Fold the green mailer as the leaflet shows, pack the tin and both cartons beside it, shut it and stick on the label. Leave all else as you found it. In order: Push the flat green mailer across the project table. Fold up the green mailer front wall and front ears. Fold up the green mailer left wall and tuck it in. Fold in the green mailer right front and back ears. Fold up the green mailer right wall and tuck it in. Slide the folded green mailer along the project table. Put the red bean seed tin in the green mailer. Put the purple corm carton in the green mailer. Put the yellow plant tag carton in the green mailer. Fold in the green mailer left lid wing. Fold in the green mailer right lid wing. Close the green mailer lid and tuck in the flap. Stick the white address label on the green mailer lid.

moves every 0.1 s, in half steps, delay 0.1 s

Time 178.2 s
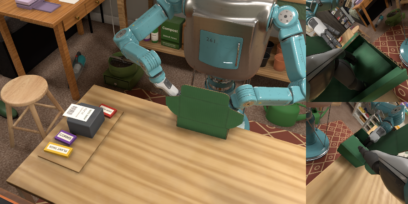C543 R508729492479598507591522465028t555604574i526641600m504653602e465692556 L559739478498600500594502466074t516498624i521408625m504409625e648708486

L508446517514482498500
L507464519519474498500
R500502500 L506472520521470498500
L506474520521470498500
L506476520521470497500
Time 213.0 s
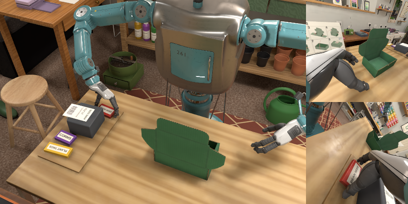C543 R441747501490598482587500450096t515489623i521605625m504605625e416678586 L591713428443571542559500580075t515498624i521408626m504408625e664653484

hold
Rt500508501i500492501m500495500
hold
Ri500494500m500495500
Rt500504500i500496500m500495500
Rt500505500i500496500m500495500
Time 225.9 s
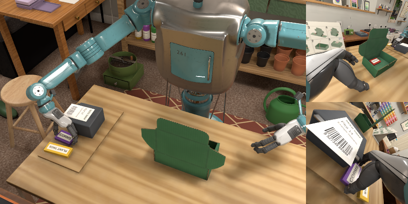C543 R403747461493599485589500455080t515499625i521594625m504596625e429686528 L591713428443571542559500580075t515498624i521408626m504408625e664653484

Rt500504500i500495500m500495500
Rt500499500i499500500m500495500
Ri500501500m500495500
Rt500503500i500498500m499500500
Rt501511501i500493501m500499500
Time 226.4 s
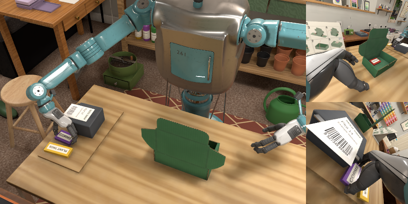C543 R403747461493599485589500455078t515499624i521592625m504592626e429686528 L591713428443571542559500580075t515498624i521408626m504408625e664653484

Rt501517501i500490501m500497500
Rt500518500i500489500m500495499
Rt500516500
hold
Rm500495500
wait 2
R500488500
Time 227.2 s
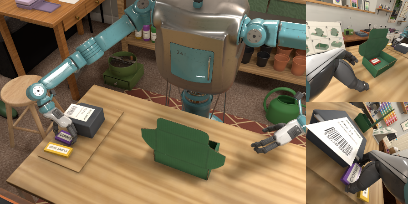C543 R403747461493599485589500455075t515502625i521591625m504592625e429686528 L591713428443571542559500580075t515498624i521408626m504408625e664653484

R500470500
R500436500
R500406500
R500388500e473462525
R507394499500500500500
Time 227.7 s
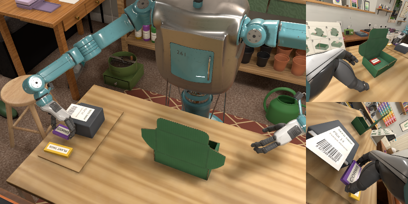C543 R403731461492598485589500454075t515502624i521591625m504592625e423681534 L591713428443571542559500580075t515498624i521408626m504408625e664653484

R544434500
R584476503
R607498507
R614502506
R615502504499498497500e497520530
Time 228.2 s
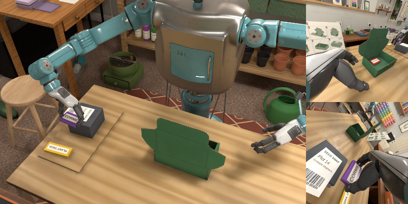C543 R420719462491598485589501454075t515502624i521591625m504592625e420685545 L591713428443571542559500580075t515498624i521408626m504408625e664653484

R615504504
R615504504501498498500
R617504505
R615502504
R614500506
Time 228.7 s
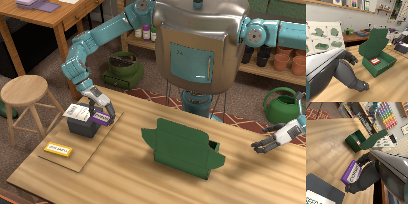C543 R451720464492599485589501455075t515502624i521591625m504592625e421689546 L591713428443571542559500580075t515498624i521408626m504408625e664653484

R612500505498498499500
R614502501
R609506484
R604510466501498498500
R600514454e549512426
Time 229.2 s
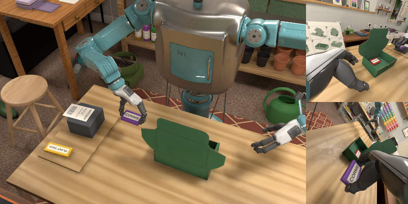C543 R480721462492598484590500456075t515502624i521591625m504592625e429695534 L591713428443571542559500580075t515498624i521408626m504408625e664653484

R601516452
R603512453
R602510454498498499500
R602508459
R605506462
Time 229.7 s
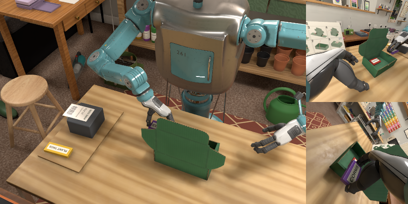C543 R507725450493599485590500457075t515502624i521591625m504592625e446697516 L591713428443571542559500580075t515498624i521408626m504408625e664653484

R607504463
R602504465
R567502478
R526500492
hold
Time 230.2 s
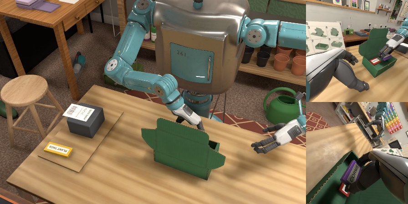C543 R530725443493599485590500457075t515502624i521591625m504592625e461696506 L591713428443571542559500580075t515498624i521408626m504408625e664653484

R498500499
hold
R500512500
R499538502500498500500
R497562501
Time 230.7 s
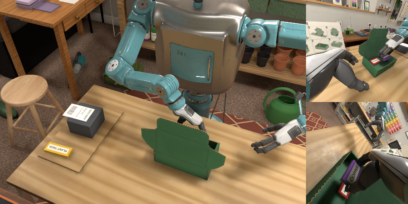C543 R530727443493598484591500458075t515502624i521591625m504592625e461697507 L591713428443571542559500580075t515498624i521408626m504408625e664653484

R498574499
R500572500
R500562500
R500546500
R502530501t502516500i499489500m501495500
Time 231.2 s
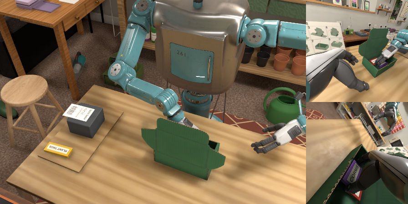C543 R530746443493599484591500458075t515502624i521591625m504592625e463705511 L591713428443571542559500580075t515498624i521408626m504408625e664653484

R500518500
hold
hold
hold
Rt500509500i499494500m500497500
Rt500501500i500499500m500499500
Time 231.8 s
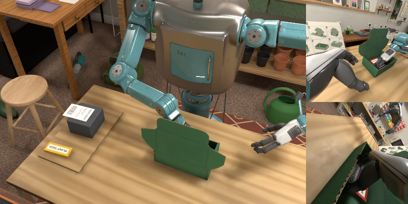C543 R530748442493598484591500458075t516501624i521591625m505591625e464705511 L591713428443571542559500580075t515498624i521408626m504408625e664653484

Rt500499500i500501500m500501500
Rt500499500i500502500m500502500
Rt500499500i500502500m500503500
Rt500498500i500503500m500503500
Rt500493500i500508500m500507500
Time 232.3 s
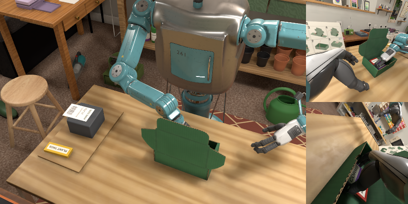C543 R530748442493598484591500458080t515499624i521593625m504594625e464705511 L591713428443571542559500580075t515498624i521408626m504408625e664653484

Ri500505501m500507500
Ri500505500
Ri500501500
hold
hold
R501458503t500503500i500497500
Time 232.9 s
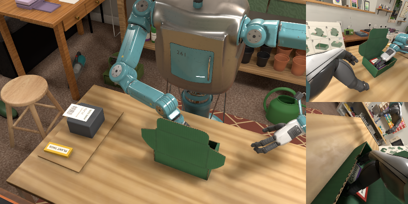C543 R530748442493598484591500458095t515492624i521601625m504601625e464705511 L591713428443571542559500580075t515498624i521408626m504408625e664653484

R500416504t500506501i500497501m500498500e482462481
R492400507500502500500t500503500i500498500
R477416512502506501500t500504501i500498500
R448444518500512500500t500509501i500494500m500497500
R416470525501518498500t500501500i500501500m500499500
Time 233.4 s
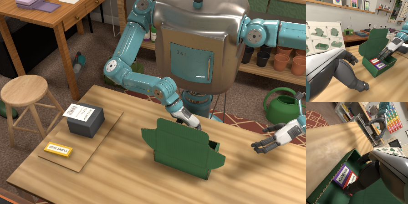C543 R524728445492598484589500454083t516499625i521596626m504599625e456698510 L591713428443571542559500580075t515498624i521408626m504408625e664653484

R401484529501522498500t500505500i500498500m500497500
R401486529503522499500t499495499i500502499m500499500
R406486532503524499500
R410486534501528498500i500502500
R416488534501532498500
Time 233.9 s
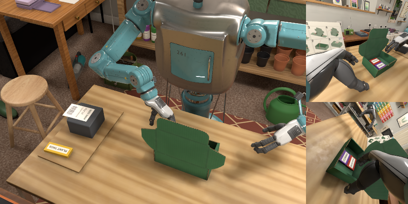C543 R499723453491599486577498436085t515497624i521597625m504597625e438698524 L591713428443571542559500581075t515498624i521408626m504408625e664653484

R422490535503536499500t500499500
R424490536503538499500
R422490535503538499500
R419492529503536499500
R417494519500534500500
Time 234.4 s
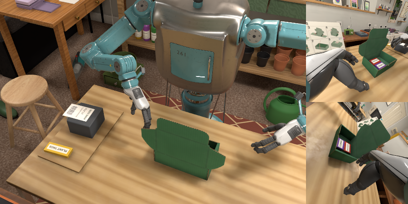C543 R478721462489599492551499414086t515496624i521597626m504597625e427697539 L591713428443571542559500580075t515498624i521408626m504408625e664653484

R408498500500532500500
R401500486501530498500
R397502479501530498500
R396500477501530498500
R396500477502530501500
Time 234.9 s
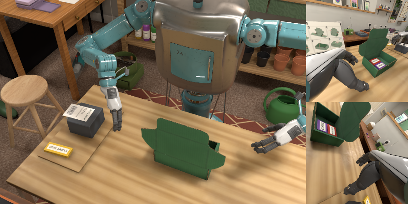C543 R452721459489599496525498403086t515496624i521597626m504597625e422693548 L591713428443571542559500580075t515498624i521408626m504408625e664653484

R396500477500530500500
R396502477500530500500
R395502479500530500500e493484497
R395502479500530500500
R396500477500530500500
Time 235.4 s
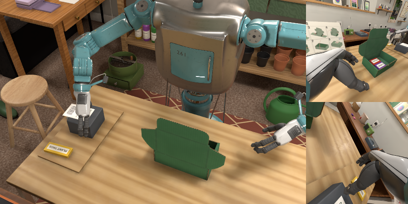C543 R424721454489599500498499400086t515496624i521597626m504597625e421690547 L591713428443571542559500581075t515498624i521408626m504408625e664653484

R396500477500530500500
R396500477500530500500
R396502477500530500500
R404502478500528500500
R440500486500518500500
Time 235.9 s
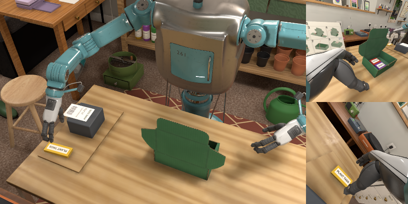C543 R396721447491600504469501405086t515496624i521597626m504597625e423686539 L591713428443571542559500580075t515498624i521408626m504408625e664653484

R478500494499506502500
hold
hold
hold
hold
R513534495t500502500i500498500m500497500
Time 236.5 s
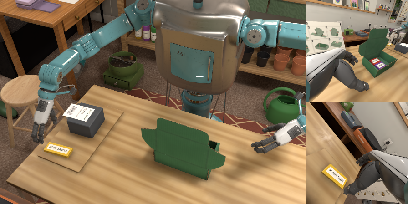C543 R395721447490599503468500405086t515496624i521597626m504597625e423686537 L591713428443571542559500580075t515498624i521408626m504408625e664653484

R524570491t500508500i500493500m500491500
R524588491t500512500i500489500m500489500
R514586493t500503500i500499500m500499500
R508572497t500508500i500496500m500498500
R503554499t500503500m500497500
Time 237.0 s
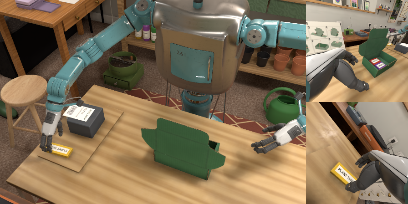C543 R399741445490599503468500405069t515505625i521590626m504590625e427694537 L591713428443571542559500580075t515498624i521408626m504408625e664653484

R500536500i500497500
R500524500t500501500m500499500
R502512501t500507500i500496500m500498500
Rt500500499i500501500m500499500
Rt500505500i500497500m500497500
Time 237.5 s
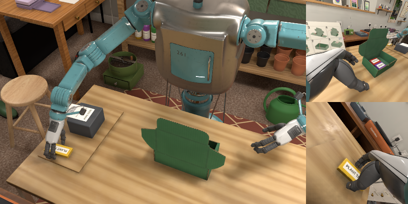C543 R399747445490599503468500405058t515512625i521585626m505585625e428696537 L591713428443571542559500580075t515498624i521408626m504408625e664653484

Rt500496500i500500499m500501500
Rm500501500
Rt500504500i500497500m500495500
Rt500505500i500494500m500495500
Rm500495500
Rt500504500i500495500m500495500
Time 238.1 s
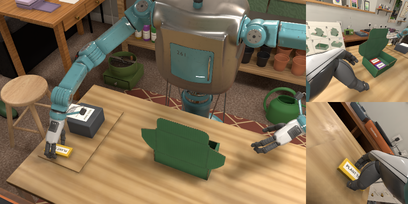C543 R399747445490599503468500405051t515514625i521579625m505580625e428696537 L591713428443571542559500580075t515498624i521408626m504408625e664653484

Rt500504500i500495500m500495500
Rt500504500i500495500m500495500
Rt500504500i500496500m500495500
Rt500499500i500501500m500498500
Rt500506499i500498500
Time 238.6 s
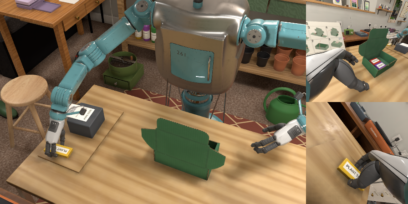C543 R399747445490599503468500405043t515516625i521575625m505574626e428696537 L591713428443571542559500580075t515498624i521408626m504408625e664653484

Rt501512498i500494499m500497499
Rt501517497i500490499m500496499
Rt501515497i500491498m500495498
Rt501516497i500489498m500493498
hold
hold
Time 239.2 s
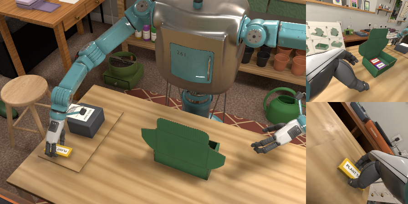C543 R399747445490599503468500405040t515519624i521574625m505574625e428696537 L591713428443571542559500580075t515498624i521408626m504408625e664653484

R500488500
R500472500
R498438499e485472504
R500408500
R500392500
R508398502500498500500
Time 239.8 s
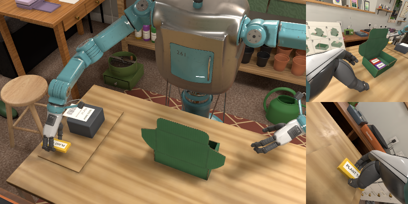C543 R399729445490599503468500405040t515519624i521574625m505574625e425689537 L591713428443571542559500580075t515498624i521408626m504408625e664653484

R538432509500488500500
R575468519501478498500
R597494524501472498500
R603500525500468500500
R607502527500466500500
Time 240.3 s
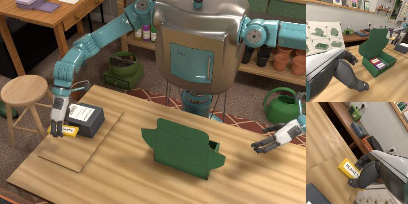C543 R418720450489599501487499401040t515519624i521574625m505574625e422690543 L591713428443571542559500580075t515498624i521408626m504408625e664653484

R607502527501468498500e495506520
R607504527503468499500
R607502527503468499500
R609502526501466498500
R607502525501466498500
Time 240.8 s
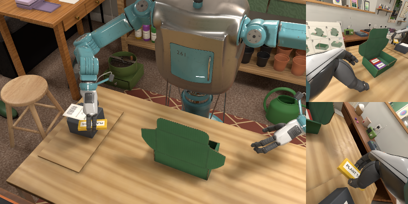C543 R446720457489599498517500401040t515519624i521574625m505574625e422692547 L591713428443571542559500580075t515498624i521408626m504408625e664653484

R605502526501468498500
R605502526501468498500
R606502524501468498500
R602502518501466498500
R589504499500466500500
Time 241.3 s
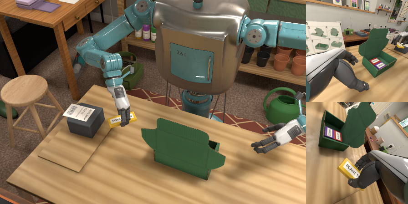C543 R473720463491599495545500411040t515519624i521574625m505574625e426696541 L591713428443571542559500580075t515498624i521408626m504408625e664653484

R578508478500464500500
R570510466501462498500
R570512466501462498500
R570510466500462500500
R571510464498462499500
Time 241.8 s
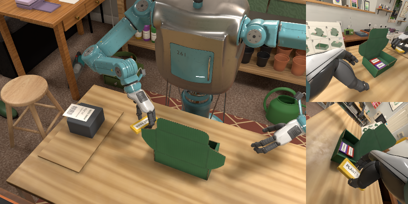C543 R493723456493599493572500431040t515519624i521574625m505574625e435698527 L591713428443571542559500580075t515498624i521408626m504408625e664653484

R576510460498466499500
R582508456500472500500
R589504450500478500500
R592504448498482499500
R593504446498482499500
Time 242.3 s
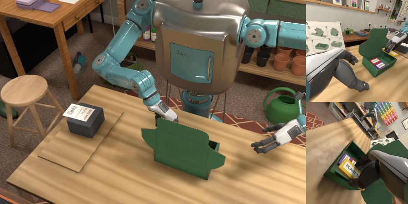C543 R513725445495600492586500450040t515519624i521574625m505574625e452696511 L591713428443571542559500580075t515498624i521408626m504408625e664653484

R587504450500484500500
R554502468498490499500
R520500489
hold
hold
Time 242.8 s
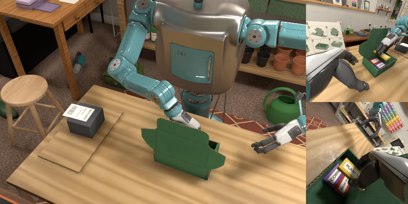C543 R527725437496599491591500458040t515519624i521574625m505574625e464694504 L591713428443571542559500580075t515498624i521408626m504408625e664653484

hold
R498528499
R498554499
R500558500
R500548500
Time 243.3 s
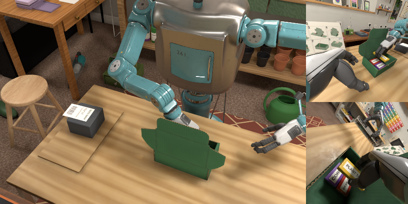C543 R527733437496599491591500458040t515519624i521574625m505574625e464698506 L591713428443571542559500580075t515498624i521408626m504408625e664653484

R500546500e504512506
R500544500
R500534500
R500524500
R500512500
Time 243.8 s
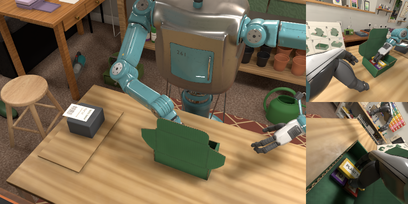C543 R527744437496599490591500458040t515519624i521574625m505574625e466701507 L591713428443571542559500580075t515498624i521408626m504408625e664653484

hold
R500500500
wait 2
Rt500508499i500495499m500497499
Rt499500500i500499500m500499500
Rt500499500i500501500m500501500
Rt500499500i500502500m500502500
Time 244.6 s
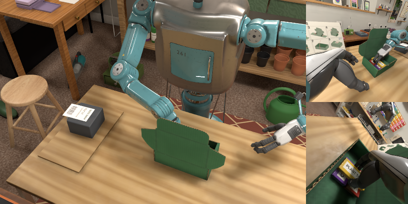C543 R527744437496599490591500458042t515517625i521574625m505574625e466701507 L591713428443571542559500580075t515498624i521408626m504408625e664653484

Rt500499500i500503500m500503500
Rt500498500i500503500m500503500
Rt500494500i500506500m500506500
Rt500495500
hold
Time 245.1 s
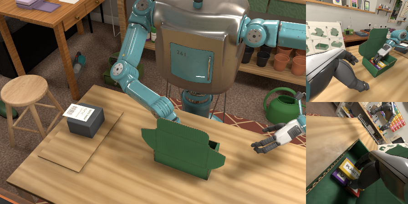C543 R527744437496599490591500458054t515512625i521581625m505581625e466701507 L591713428443571542559500580075t515498624i521408626m504408625e664653484

hold
hold
hold
R500472500500506500500t500506500i500495500m500495500 L487492494501498503500t500494500i500505500m500506500
R500446500500514500500 L475484488504496506500t500489500i500510500m500511500
R500454500501524498500t500506500i500495500m500495500 L469480486506496507500t500488500i500511500m500512500
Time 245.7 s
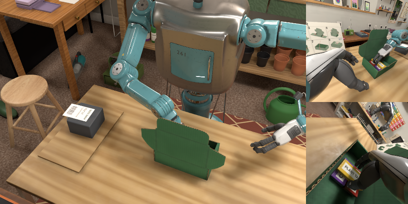C543 R527739437496599490589499454048t515515625i521578625m505579625e464699507 L588711427441569542558500581065t515493624i521413626m504413625e664654484

R501482503501532498500t500501500i500499500m500499500 L470480484504494506500t500489500i500511500m500512500
R501496503502536496500t501506499i500496499m500498499 L470480484504494506500t500490500i500512500m500512500
R501498503502538496500t500500499i500499500m500499500 L467480485503494508500t500491500i500512500m500512500
R499498502501538498500t500506499i500496500m500497500 L468482483503496508500t500491500i500506500m500505500
R501498503501538498500t500499500i500500501m500499500 L470480484505496509500t500497500i500504500m500504500
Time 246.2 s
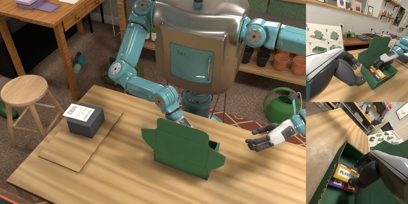C543 R527736438495600493570498428040t515520624i521575625m505575625e464702509 L580706423435564542555501584032t515478625i521431626m504431625e663663481

R501498503501538498500t500503500i500498500 L470480484506494507500t500497500
R501498503502536496500t500498501i500501500 L469480486504494506500t500498499i500503499
R501498503502536496500 L467482485503496508500t501492498i500506498m500503499
R501498503501538498500 L467482485503496508500t500499500i500501500m500501500
R501498503501538498500 L469482486504494506500t500496500i500502500m500501500
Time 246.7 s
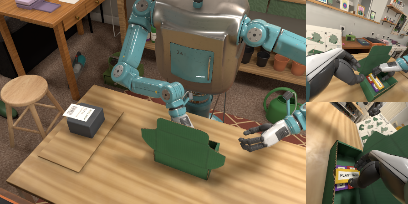C543 R527736438496600496541498409041t515519625i521574625m505575625e467705510 L571700419429557541551501586022t516471623i521436624m504434625e660674478

R501498503501538498500e517506497 L469480486504494506500t500502501i500497501m500498501
R499496502501538498500 L469480486505494509500m500499500e484516482
R502496501501536498500e515496491 L470482484505494509500e484514482
R501498503501536498500e510486487 L470480484504496506500
R501498503501538498500e508480486 L469480486504496506500
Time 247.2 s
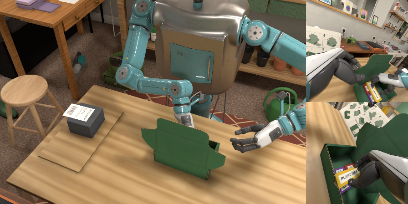C543 R528735439497600498508498400041t515519625i521574625m505575625e471705508 L563695415424551540547500588025t515473624i521433625m504433625e656678473

R501498503501538498500e511480485 L469482486504494506500
R501498503501538498500e512480483 L469480486503494508500
R499498502501538498500e513480482 L469480486503494508500
R499498502502536496500e516478483 L467482485504496506500
R501498503502536496500e518478484 L465492490503496503500
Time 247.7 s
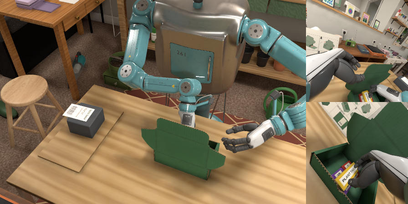C543 R528734440499600499474499404041t515519625i521575625m505575625e474700504 L554690411419545538543500590025t515473624i521433625m504433625e650682468

R501500503501534498500e518478484 L463500499501498503500
R499518497500522500500e510482487 L462506502
R496534489e499486493 L459508503
R497536492e495492496 L452510513
R497526497e496496498 L448512522
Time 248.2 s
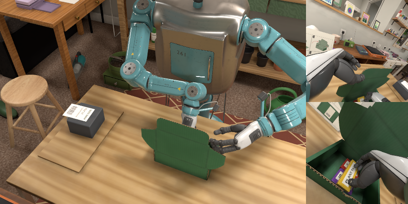C543 R527740439500600500458499409041t515519625i521575625m505575625e476696502 L543691411419544538542500591025t515473624i521433625m504433625e645685464

R500518500e496496498 L452506524
R500514500e496494498 L460502519
L478500510
R499510502 L492502503
R499510502
